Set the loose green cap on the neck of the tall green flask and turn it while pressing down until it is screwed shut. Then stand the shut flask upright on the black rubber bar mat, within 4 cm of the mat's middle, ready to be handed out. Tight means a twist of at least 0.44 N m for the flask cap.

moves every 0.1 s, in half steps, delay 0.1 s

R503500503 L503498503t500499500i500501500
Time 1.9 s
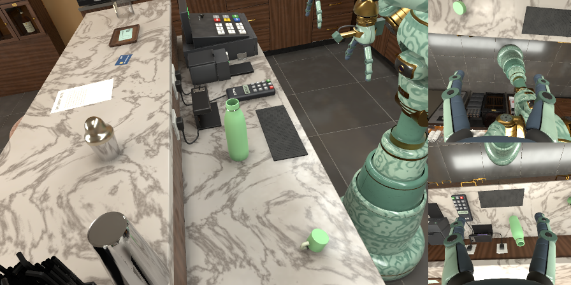C542 R558594472500600500511500401083t500451596i500549597e601566516 L566596403500600500489500599083t500550596i500451597e624572385

R496510499498498506500 L499510496500496500500t500490500i500511500
R485524493495498515500e488514513 L495526484501490502500t500491502i500509503
R476538489492496525500e485518521 L489542474503484505500t500480503i500530502e494530471
R471546487491494531500 L487550467503480505500t500498499i500502499
R467552484491494535500 L486558462502478507500t500502498i500497497
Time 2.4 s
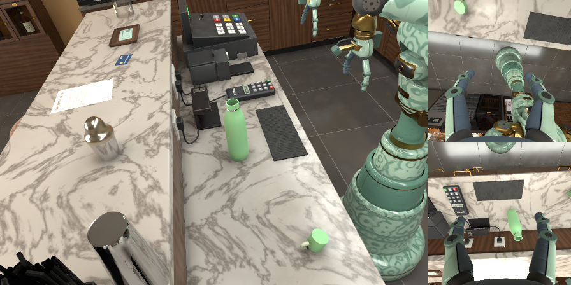C542 R553602470484599495514497401083t500450596i500549597e599568521 L563604397497600502479498598051t500534599i500471600e623577380

R465556485491494537500 L485564460502476507500t500506497i500490497e497542468
R465556485489494536500 L484566457504476507500t500493501i500513499e495548467
R463558484489494536500 L482568457504474507500t500476499i500535494e494548471
R464558483491494537500 L482568457501474509500t500501500i500497500e493546475
R465556483491494537500e479520500 L481566459501476509500i500485499e496542480
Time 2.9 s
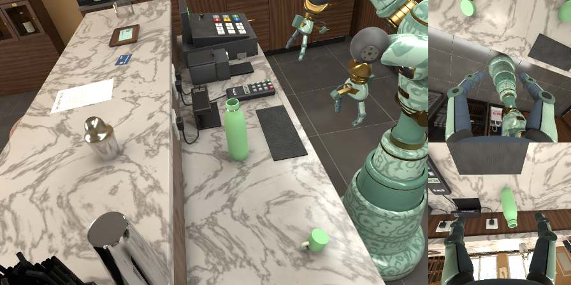C542 R543616465455588486520495402083t500450596i500549597e598571524 L558621387491600503459493591032t500525598i500483596e624587372

R465558485489492536500e470534503 L483566459502476507500e495544482
R463558484489492536500e461546505 L483566459500474506500t500506499
R463558484491494537500e457558504 L481566459500474508500
R463556484490494539500e457560497 L482566457500474508500
R463556484488492538500 L484566457500474508500
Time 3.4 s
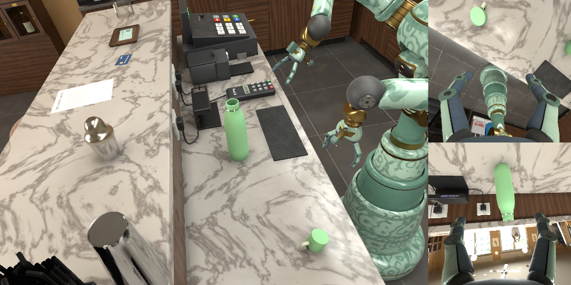C542 R532632460430567476528495404083t500450596i500549597e590580524 L552639375484599501439489579066t500539597i500462597e623597368

R463558484488492538500 L483566459500476508500
R461558484490494539500 L481568459500476508500e486542498
R461556484490494539500 L481566459500474508500
R464556483491494537500 L483564459498474508500
R463554484489494536500 L484560464498476508500
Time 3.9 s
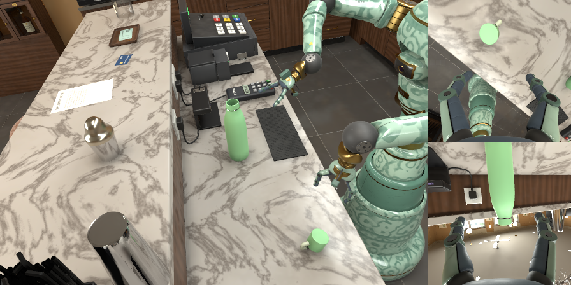C542 R520649454413534465536497407083t500450596i500549597e578606522 L546660361476597495422484560067t500539597i500461596e620608366

R466550488489494534500 L487554467498480508500
R472542487493494529500e492572472 L490546472498482506500
R481528492496496520500 L493530481499488504500
R494512498497498510500
R501500502
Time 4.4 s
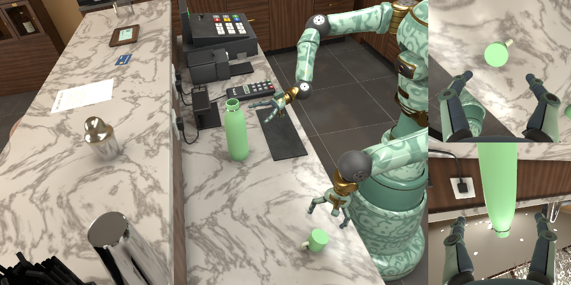C542 R513659451409512460540500408083t500450596i500549597e576622518 L543670354473596491415481550067t500539597i500461596e616613368

hold
hold
L503498503
hold
R505496504
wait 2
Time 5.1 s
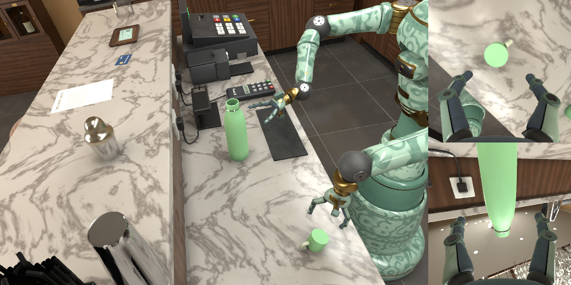C542 R513658451409512460540500408083t500450596i500549597e576621518 L543670355473596491415481550067t500539597i500461596e616613368

R499498502 L501500502
R481506492 L501508496500508500500
R460516481502500501500 L500518492499518502500
R444518472 L498528487501524502500
R438514471 L496536486501526502500
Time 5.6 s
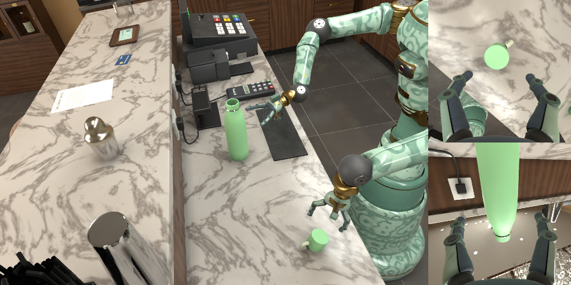C542 R508660449409512460540500408083t500450596i500549597e576624514 L543672353472596493419480555067t500539597i500461596e615614368

R441510474 L492544491499518502500
R448506478 L488548498500510500500
R457502485 L489544501
R469500491 L493534502
R488500498 L499516504
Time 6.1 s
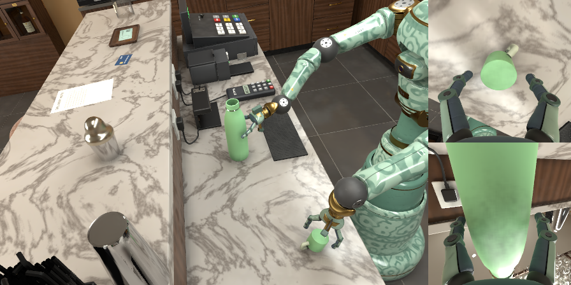C542 R492663441409512460541500409083t500450596i500549597e580635491 L539686351471596498427479566067t500539597i500461596e608625374

L503502505
hold
hold
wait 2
L505496504
L506494506
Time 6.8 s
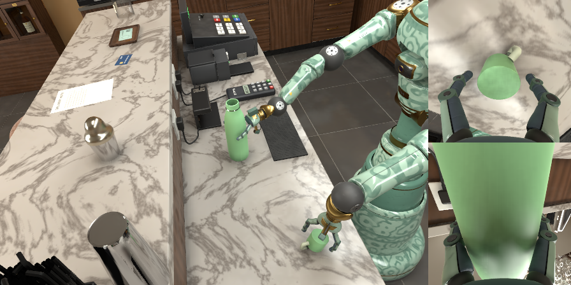C542 R490664441409512460540500408083t500450596i500549597e581636489 L539687351471596498427479566067t500539597i500461596e608626374

L506492506
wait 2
L505498504
Rt500503500i500495500 Lt500495500i500506500
Rt500512500i500488500 Lt500488500i500513500
Rt500512500 Li500513500
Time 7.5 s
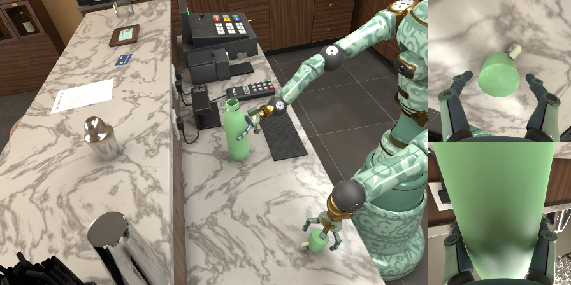C542 R490664441409512460540501408083t500451596i500548597e581636489 L539687351471596498427479566065t500538597i500462596e609625374

Rt500511500i500490500 Lt500492500i500513500
Rt500507500i500489500 Lt500496500i500505500
Rt500506500i500501500 Lt500499500
Rt500507501i500481499 Lt500494499i500518496
Rt500523499i500459490 Lt500479494i500536483
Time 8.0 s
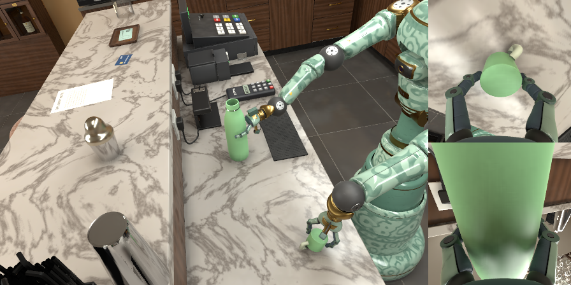C542 R490664441409512460540501408062t500464597i500537597e581636489 L539687351471596498427479566042t500528597i500475597e609625374

Rt500536492i500445474 Lt500467486i500544468
Rt500537491i500448475 Lt500466485i500541470
Rt500540486i500449472 Lt500462481i500544466
Rt500537487i500453475 Lt500463482
Lt500464482
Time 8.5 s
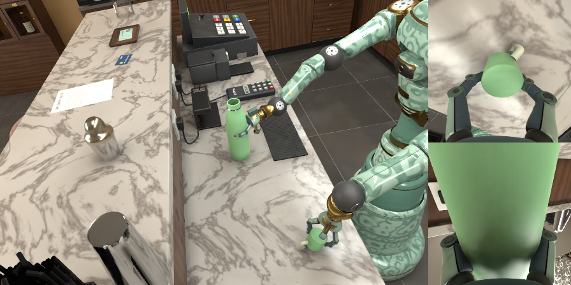C542 R490664441409512460540501408051t500467596i500529595e581636489 L539687351471596498427479566037t500527596i500478596e609625374

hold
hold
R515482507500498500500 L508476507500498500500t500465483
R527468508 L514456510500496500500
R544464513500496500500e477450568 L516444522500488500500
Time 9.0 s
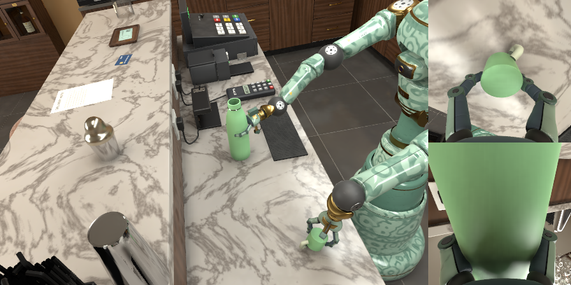C542 R491663441409512460541501409052t500466595i500529596e580635492 L539685351471596498427479565037t500526596i500478596e609624373

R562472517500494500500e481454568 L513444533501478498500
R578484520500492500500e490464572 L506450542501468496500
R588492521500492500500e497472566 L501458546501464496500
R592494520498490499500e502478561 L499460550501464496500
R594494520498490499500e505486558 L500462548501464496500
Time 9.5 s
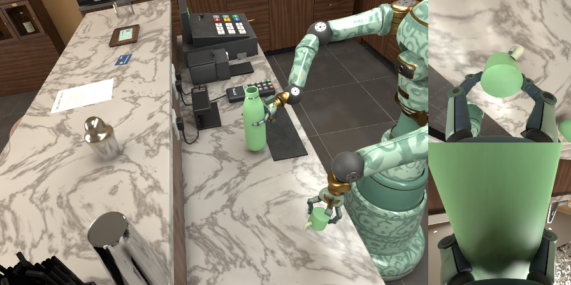C542 R510657446412512455546501411052t500466595i500529596e576622516 L541671361475596492413481545037t500526596i500478596e613612370

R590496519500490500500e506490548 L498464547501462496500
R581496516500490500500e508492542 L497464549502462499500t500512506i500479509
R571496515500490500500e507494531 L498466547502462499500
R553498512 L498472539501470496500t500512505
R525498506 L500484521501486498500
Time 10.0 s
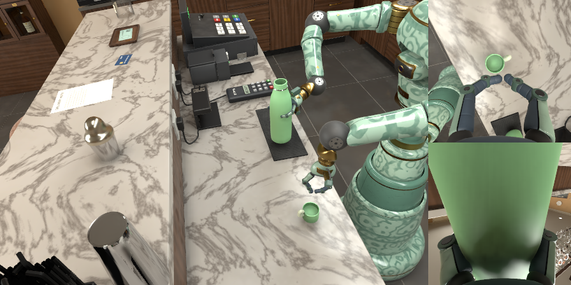C542 R530657450416512448553500415052t500466595i500529596e578620526 L540663372481597486403483515011t500514595i500492593e611607373

hold
hold
L501506496500508506500t500508500i500491500
R503498503 L500512492502516515500t500519500i500480500
L500516487502522520500i500482500
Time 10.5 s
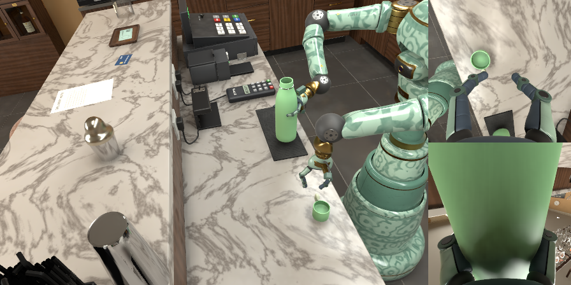C542 R533657450416512447553501415052t500466595i500529596e578620527 L539662374480597486402482511031t500522596i500479597e610606373

L500518485501526523500
L500516485499528525500
L500512485498528527500
L502510486496526528500
L504508489496526528500
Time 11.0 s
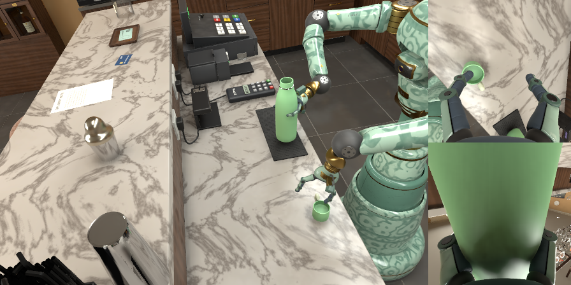C542 R533657450416512447553501415052t500466595i500529596e578620527 L538666369458590494414462533066t500539596i500462597e618611367

L507506490494526527500
L507504490489524528500
L509502490487524528500
L511500491487524528500
L513498491485524527500
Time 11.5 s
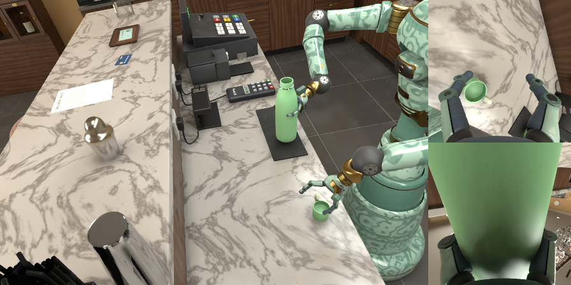C542 R533657450416512447553501415052t500466595i500529596e578620527 L539668365433574501439445557066t500539596i500462597e629616361

L514500494484524526500
L516500496482522524500
L518500497480522523500
L518502497478522523500
L519502500477522522500
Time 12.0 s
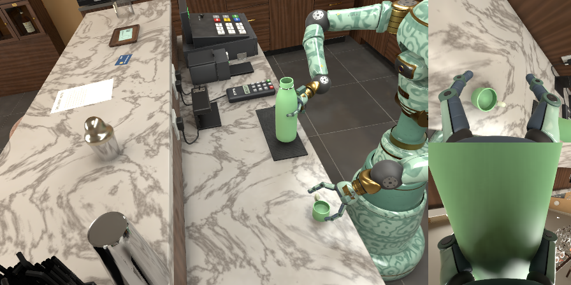C542 R533657450416512447553501415052t500466595i500529596e578620527 L542668363420559506464444574066t500539596i500462597e636618359

L521504500477522522500
L522506503477522520500
L524508505475522520500
L525508506473522519500
L527512508474522517500e521520500
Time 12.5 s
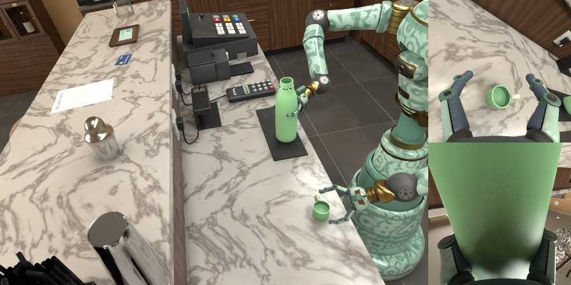C542 R533657450416512447553501415052t500466595i500529596e578620527 L547670363411544512491458590066t500539596i500462597e642622358

L528512511474522517500e515518500
L530516511474522517500
L532516512474522515500
L531518514475522513500
L531516516477522514500
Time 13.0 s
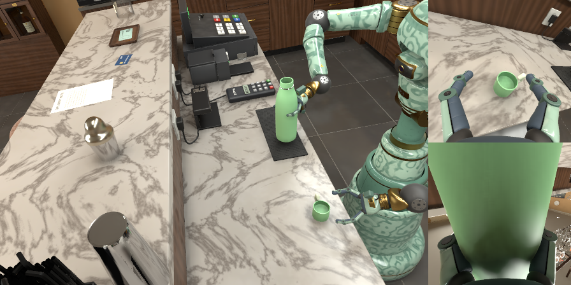C542 R533657450416512447553501415052t500466595i500529596e578620527 L554674365408534522516482597066t500539596i500462597e647625357

L529514515479520513500
L526512512484516510500
L514506509492510506500
hold
hold
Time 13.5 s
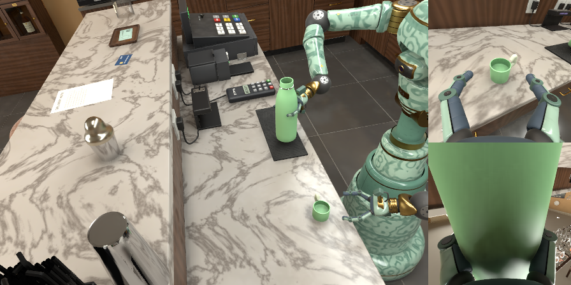C542 R533657450416512447553501415052t500466595i500529596e578620527 L560678368410529531533500594066t500539596i500462597e649626357

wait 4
L502498501
hold
L501498502
hold
hold
L490516505498506499500
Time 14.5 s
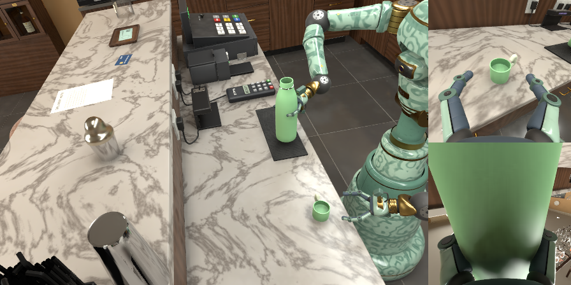C542 R533657450416512447553501415052t500466595i500529596e578620527 L560678367410529531533499595066t500539596i500462597e649626357

L479534508498514499500
L472542510500516500500
L469540512500516500500
L466530515498512499500
R503496503 L467518519
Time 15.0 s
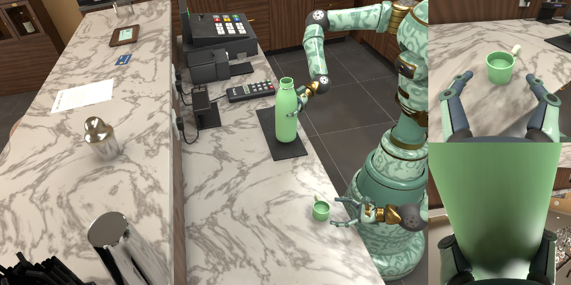C542 R533657450416512447553500415052t500466595i500529596e578620527 L554686369414529541543500590066t500539596i500462597e638631360

L471510518
L479506514
L489502509
hold
hold
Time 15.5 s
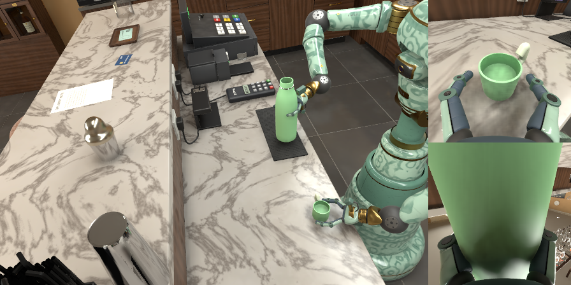C542 R533657450416512447553501415052t500466595i500529596e578620527 L547690373415530543545500589066t500539596i500462597e631635363

hold
Lt500487500i500512500
hold
Li500512500
Lt500496500i500511500
Lt500498500i500505500
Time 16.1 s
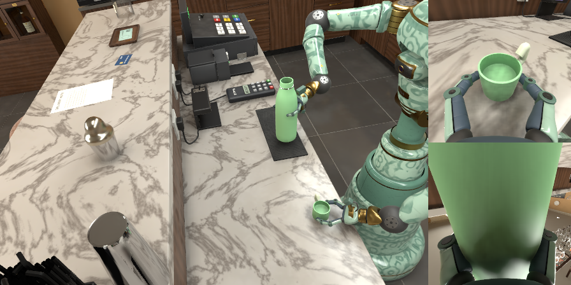C542 R533657450416512447553501415052t500466595i500529596e578620527 L547690373415530543545500589042t500527597i500474597e631635363

Lt500502500i500509499
Lt500485497i500528490
Lt500470489i500542475
Lt500465485i500541471
Lt500463482i500542468
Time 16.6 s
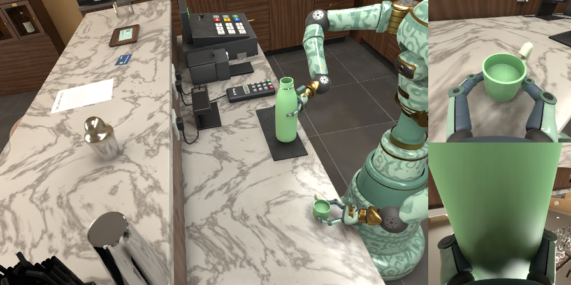C542 R533657450416512447553501415052t500466595i500529596e578620527 L547690373415530543545500589038t500528596i500479596e631635363

Lt500462480i500543467
Lt500463481
Lt500464482
R506496502 L501486502
R512496502500498500500 L501466502
R516498501 L503452503504500499500
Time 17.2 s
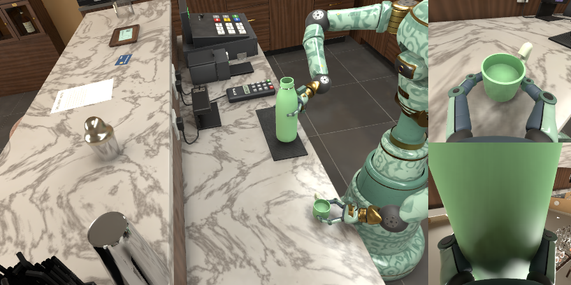C542 R533657450416512447553501415052t500466595i500529596e578620527 L547688373415530543545500589037t500527596i500479596e631634362

R521498500500498500500 L503444503512502495500
R521498500500496500500 L501442502520504489500
R521498500 L501442504527504485500
R516498501500498500500 L502444507532504485500
R515498500500498500500 L501444509534504483500
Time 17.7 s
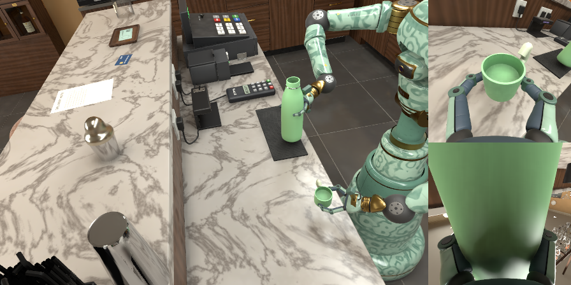C542 R538657449417512445556501417052t500466595i500529596e579620528 L547674373418529550546481587037t500527596i500479596e634627360

R512498502500498500500 L501446511532506483500
L500446515532506483500
L501448517533504481500
L502450520533504481500
L501450523533506481500
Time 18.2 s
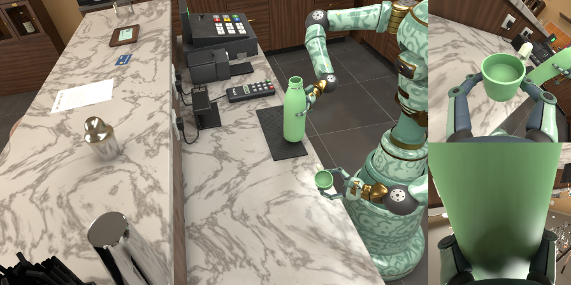C542 R539657449418512444556501417052t500466595i500529596e579621528 L547659377426524563543446572037t500527596i500479596e635620359

L501452525531506480500
L499454529531504480500
L499454531531504480500
L500456534531504480500
L500458535531504480500
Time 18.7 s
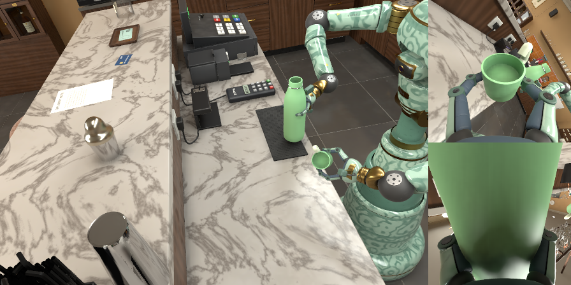C542 R539657449418512444556501417052t500466595i500529596e579621528 L546647384433518572533420550037t500527596i500479596e634616359

L500460540531506480500
L500462542531506480500
L499464544529504480500
L501464546529504480500
L501464546530504478500
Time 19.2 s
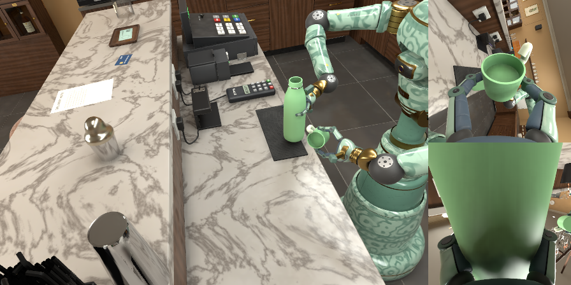C542 R539657449418512444556501417052t500466595i500529596e579621528 L546637395439508579518404523037t500527596i500479596e633614360

L500468548530504478500
L499470550529504480500
L499470552529506480500e481486509
L499472552530506478500
L499474552528504477500
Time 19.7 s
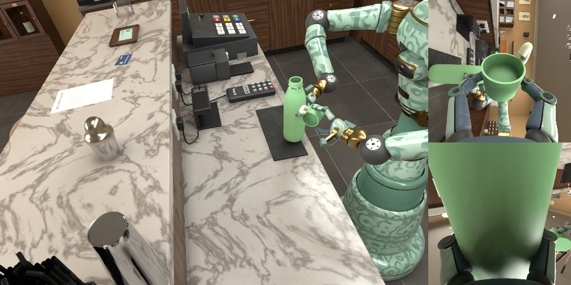C542 R539657449418512444556501417052t500466595i500529596e579621528 L545630407443499582500400498037t500527596i500479596e630611361

L501474552528504477500
L500474554528506477500
L500476554528506477500
L501478552528504475500
L499478552528504475500
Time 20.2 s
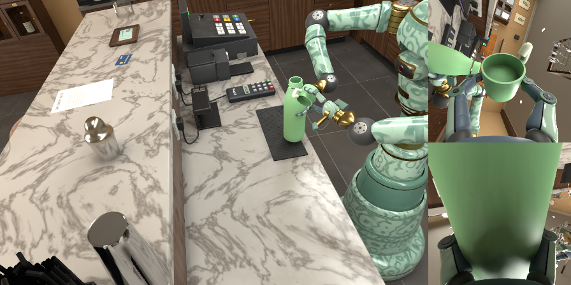C542 R539657449418512444556501417052t500466595i500529596e579621528 L544623421446489583477407473037t500527596i500479596e625610363

L499478552528504477500
L499482550528504477500
L500484548527506475500
L502488549527506475500
L501490546527504475500
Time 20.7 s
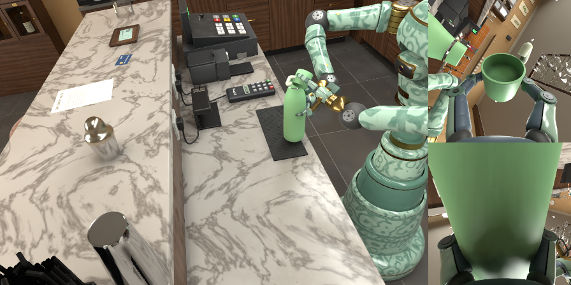C542 R539657449418512444556501417052t500466595i500529596e579621528 L543618435446479582453427450037t500527596i500479596e619611367

L502496542527504475500
L500500540527506475500
L501500538527506475500
L502502534525504474500
L501504530525504474500e476508516
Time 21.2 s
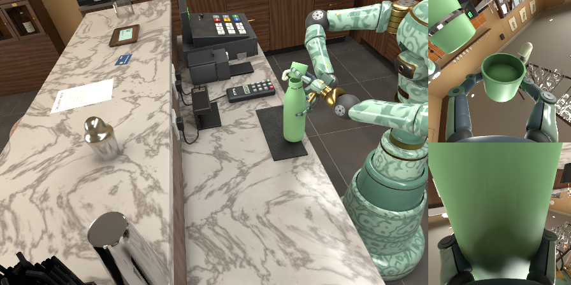C542 R539657449418512444556501417052t500466595i500529596e579621528 L543618445444473578436455438037t500527596i500479596e613615370

L502504528525504474500
R502496501 L503502524525504474500
L502502520525506474500
L502502513522506475500
L503500509519504479500
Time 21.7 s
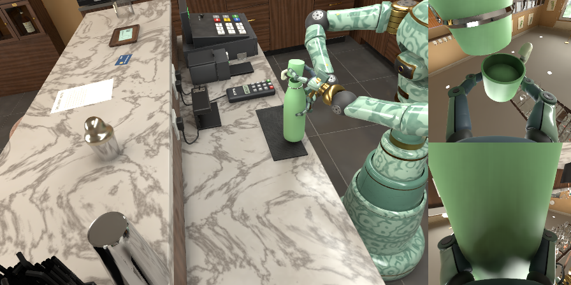C542 R539657449418512444556501417052t500466595i500529596e579621528 L543620450440470574425487435037t500527596i500479596e610617372

L504498507513502483500
L503498505510502488500
L503498503506502494500
L502498501503500497500
hold
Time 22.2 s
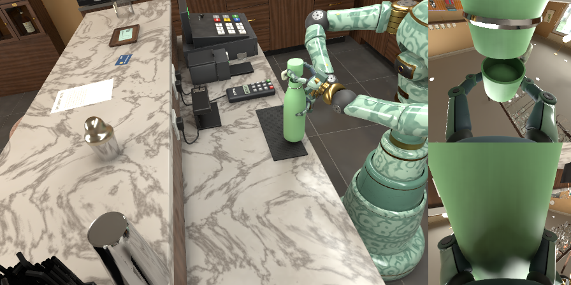C542 R539657449418512444556501417052t500466595i500529596e579621528 L543620451438470573424500436037t500527596i500479596e609618373

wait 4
L506500502i500543468
hold
hold
hold
L505500506
L506504506
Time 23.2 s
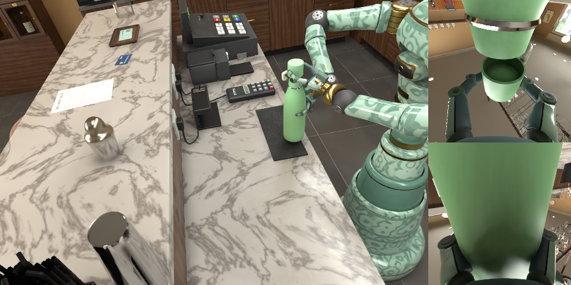C542 R539657449418512444556501417052t500466595i500529596e579621528 L543620451438470573424500435037t500527596i500479596e609618372

L506510506
L505512506
L503512503
L503510503
L504506501
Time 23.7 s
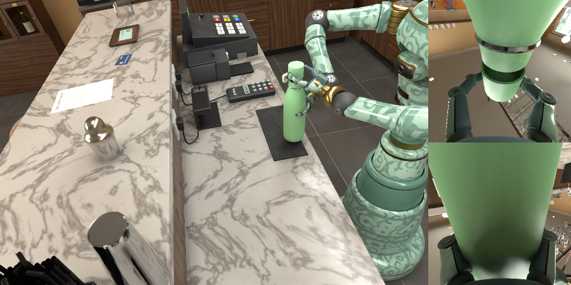C542 R539657449418512444556501417052t500466595i500529596e579621528 L543623452438470573424500435037t500527596i500479596e609620373

L504504501
hold
hold
hold
L501500502
L501502502e494496505
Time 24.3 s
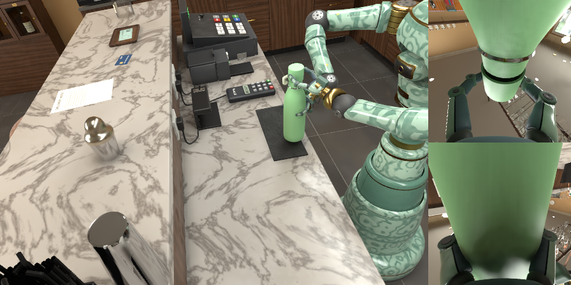C542 R539657449418512444556501417052t500466595i500529596e579621528 L543624452438470573424500435037t500527596i500479596e609621373

L503506503e494496505
L504510501
L504512501
L503512503
L503510503
